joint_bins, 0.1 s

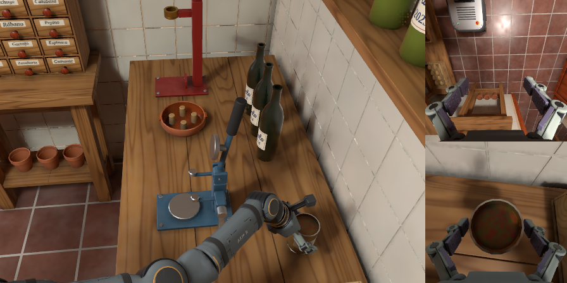R joints 17 65 39 31 -52 -129, 357 -882 59, 8 -65 -76, -99 -11 -1, 104. L joints 2 141 114 139 -74 15, 402 336 334, 0 0 -100, 0 100 0, 106. Torso joints 697. Camera -184 -536 995, 70 -10 -71, -11 -99 2

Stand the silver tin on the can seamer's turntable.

125 129 129 130 129 129 155 128 128 128 128 128 128 255 128
